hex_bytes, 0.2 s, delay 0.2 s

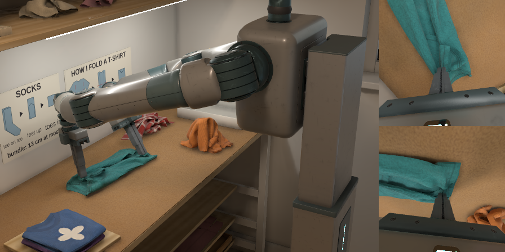R -185 865 1886, 43 87 -25, 54 -3 84, 3. L -378 857 1692, 15 98 -9, 63 -16 -76, 2. Base. Camera 892, 0 37 93, 100 1 0

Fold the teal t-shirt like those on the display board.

7F88037FB800800800DC9806808806800800800E75800800800
